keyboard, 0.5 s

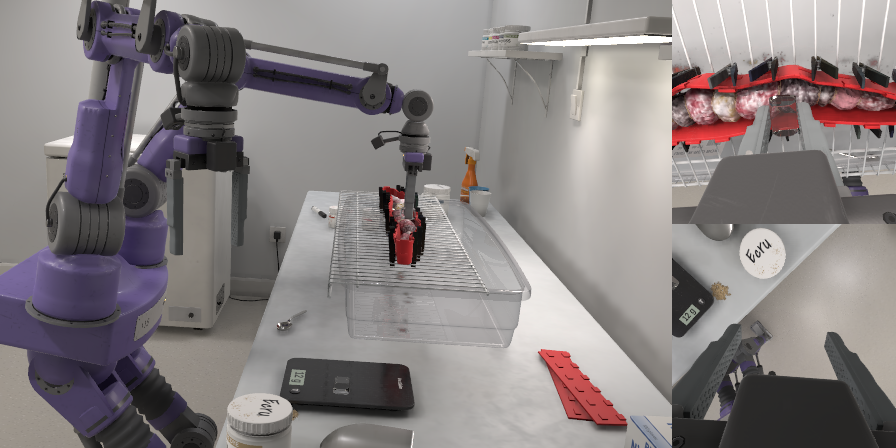R -155 248 930, 0 100 0, -76 0 -65, 80. L 182 339 1619, 0 100 1, -2 1 -100, 25. Camera 561, 1 23 97, 100 -6 0

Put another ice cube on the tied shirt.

L> d1 f10 s1 x9
